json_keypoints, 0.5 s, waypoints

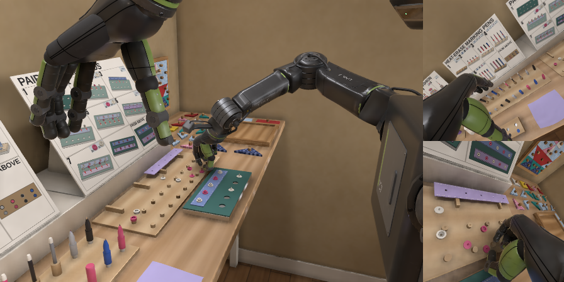R 539 -280 16, 0 0 -100, 75 -67 0, 7, tips 17 31 107, 18 63 108, 7 43 74, -10 40 66, -21 39 60. L 424 285 327, 0 0 -100, -100 0 0, 96, tips 15 12 123, 21 -106 124, 4 -106 125, -13 -107 122, -28 -104 102. Base. Camera 214 566 435, 31 -89 -34, -94 -33 0
{"right": {"points": [539.0, -280.7, 136.1, 528.6, -271.2, 16.2, 548.9, -289.3, 16.1], "thumb": [17.3, 30.8, 106.5], "index": [17.7, 62.9, 107.8], "middle": [6.5, 43.1, 74.3], "ring": [-10.0, 40.2, 66.4], "little": [-21.1, 39.3, 59.8]}, "left": {"points": [423.9, 284.8, 446.8, 365.6, 284.7, 326.9, 481.6, 284.7, 326.7], "thumb": [15.0, 12.0, 123.1], "index": [21.1, -105.7, 124.2], "middle": [4.0, -106.2, 125.3], "ring": [-12.5, -106.9, 121.5], "little": [-28.1, -104.4, 102.2]}, "base": [0.0, 0.0, 0.000]}

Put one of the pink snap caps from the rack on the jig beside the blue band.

{"right": {"points": [546.9, -281.4, 131.1, 536.3, -271.8, 11.2, 556.7, -290.2, 11.1], "thumb": [17.3, 30.7, 106.5], "index": [17.6, 62.8, 107.8], "middle": [6.5, 43.7, 74.3], "ring": [-10.0, 40.2, 66.6], "little": [-21.0, 39.3, 60.0]}, "left": {"points": [423.3, 285.1, 446.9, 365.2, 285.0, 327.0, 481.2, 285.1, 326.8]}, "base": [-0.2, -0.5, 0.000]}
